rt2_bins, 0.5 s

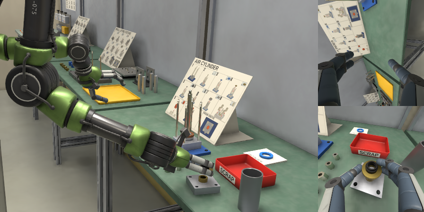R 480 -261 70, 89 2 -46, 12 -97 19, 35, tips 0 -27 145, 12 21 146, -12 29 147. L 364 225 188, 82 14 -56, -57 29 -77, 80, tips 0 49 145, 12 -47 147, -12 -48 147. Base. Camera -93 -1102 569, 42 85 -30, 90 -43 4

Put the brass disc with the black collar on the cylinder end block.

0 126 128 119 128 128 128 212 128 130 127 128 127 127 128 126 128 128 128 128 128 128 128 93 128 128 128 128 128 128 128 128 128 128 128 128
